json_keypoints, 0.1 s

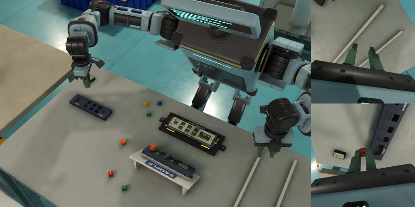R 474 -436 82, 0 -1 -100, 89 46 0, 13. L 453 339 128, -1 0 -100, -49 87 1, 30. Base. Camera 1125 365 1042, -55 -38 -75, -54 84 -3
{"right": {"points": [474.3, -434.8, 202.4, 459.6, -443.3, 82.5, 489.0, -428.1, 82.4]}, "left": {"points": [453.4, 338.9, 248.4, 440.2, 360.8, 128.5, 464.8, 317.3, 128.3]}, "base": [0.0, 0.0, 0.000]}

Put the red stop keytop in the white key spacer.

{"right": {"points": [465.5, -370.5, 203.4, 454.1, -378.8, 83.4, 476.7, -361.9, 83.4]}, "left": {"points": [453.6, 338.7, 248.4, 440.4, 360.6, 128.6, 465.0, 317.0, 128.3]}, "base": [0.0, -0.1, 0.000]}
